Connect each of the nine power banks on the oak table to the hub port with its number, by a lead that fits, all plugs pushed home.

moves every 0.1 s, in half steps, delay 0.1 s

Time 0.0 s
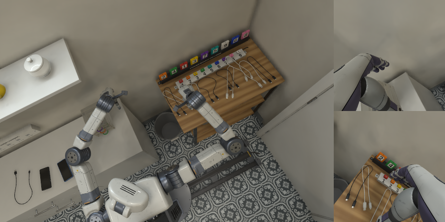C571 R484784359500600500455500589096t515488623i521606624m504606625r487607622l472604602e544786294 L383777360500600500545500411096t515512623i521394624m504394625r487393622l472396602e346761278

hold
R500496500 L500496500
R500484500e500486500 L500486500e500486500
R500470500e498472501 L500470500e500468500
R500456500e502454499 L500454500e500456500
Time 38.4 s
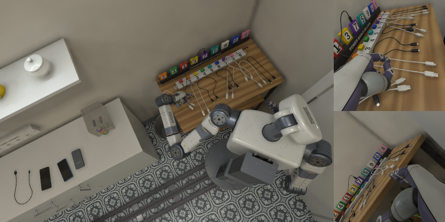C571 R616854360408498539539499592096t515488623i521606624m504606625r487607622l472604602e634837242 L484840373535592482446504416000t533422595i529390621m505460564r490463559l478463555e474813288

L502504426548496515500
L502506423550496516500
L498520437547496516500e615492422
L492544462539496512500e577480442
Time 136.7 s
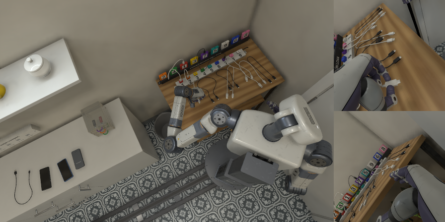C571 R616854360408498539539499592096t515488623i521606624m504606625r487607622l472604602e634837242 L502841380499600496410497456002t518466606i518443608m507456564r490459558l478459552e466807296

L408462565544494526500i502508495r500499499l500500499
L408464565544494526500i501508495
L407464563544494526500r500499499
L407466563546494525500r500499499
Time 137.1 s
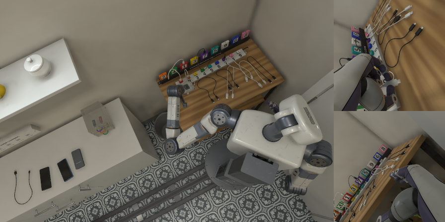C571 R616854360408498539539499592096t515488623i521606624m504606625r487607622l472604602e634837242 L483833394482595526413497452002t518466606i519443608m507455563r490458556l478458551e467808295

L407466563546494525500
L407466566547494526500
L408468565547492526500
L408472567547492526500
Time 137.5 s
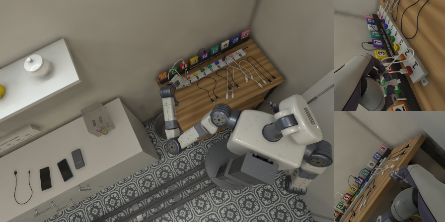C571 R616854360408498539539498592096t515488623i521606624m504606625r487607622l472604602e634837242 L464825407466579552415498447002t518466606i519443608m507455563r490457556l478458551e469812297

L415486570546494525500
L427508572544494526500
L447528564539494522500
L466538551532494517500
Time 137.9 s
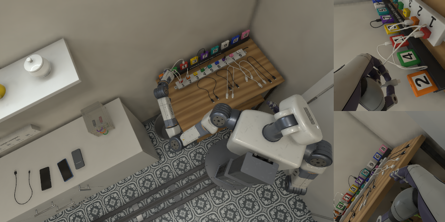C571 R616854360408498539539498592096t515488623i521606624m504606625r487607622l472604602e634837242 L447821422452552570418501443002t518466606i519443608m507455563r490457556l478458551e473819303

L484532534522496511500
L494518515511498507500
Lt501495498i500506496
L500500500t500496499i500505498
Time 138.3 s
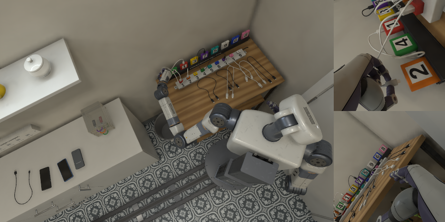C571 R616854360408498539539499592096t515488623i521606624m504606625r487607622l472604602e634837242 L442826429446536576419503441002t518466606i519443608m507455563r490457556l478458551e479825308

Lm500500501r500500501l501500501
L501500502499502498500
L500506500498506494500t500496498r500500502l501501502
L500510500498510491500
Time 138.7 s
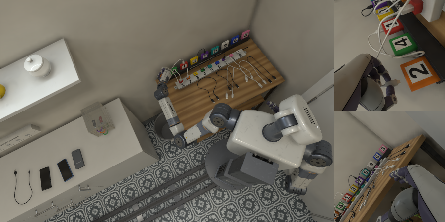C571 R616854360408498539539499592096t515488623i521606624m504606625r487607622l472604602e634837242 L442826429446536576419503441003t518466607i518443609m507455564r490457557l478458551e479825308

L500512500498514488500
L500510503497514490500
L501506502496508493500
L500502500
